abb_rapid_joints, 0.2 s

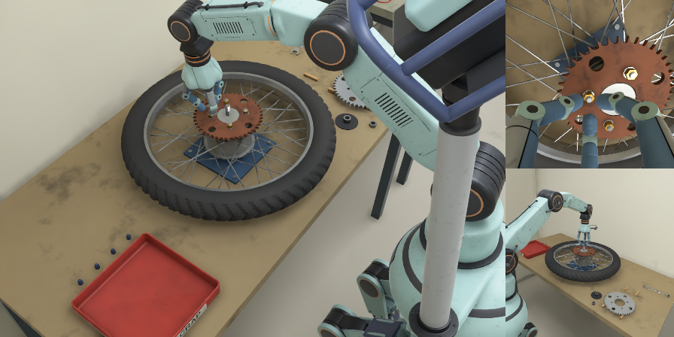R joints -10 38 62 -6 74 158, 581 89 165, -6 -8 -100, -83 -55 9, 19, tips 0 -18 146, 15 9 146, -15 9 147. Torso joints 194. Base. Camera -168 777 1083, 44 -49 -75, -76 -66 -1
MoveAbsJ [-10.3,38.1,61.6,-6.0,74.1,158.2], vmax, fine, tool0;
g_MoveTo 19.0;
Set_thumb [0.0,-17.8,146.3];
Set_index [15.1,8.6,146.4];
Set_middle [-15.1,8.6,146.6];
Set_torso [193.7];
Set_base [0.0,0.0,0.0];

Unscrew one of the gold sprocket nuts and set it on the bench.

MoveAbsJ [-10.2,38.5,62.0,-6.0,73.2,158.1], vmax, fine, tool0;
g_MoveTo 19.2;
Set_thumb [0.0,-17.9,146.3];
Set_index [15.4,8.7,146.6];
Set_middle [-14.9,8.8,146.8];
Set_base [0.1,0.1,0.0];
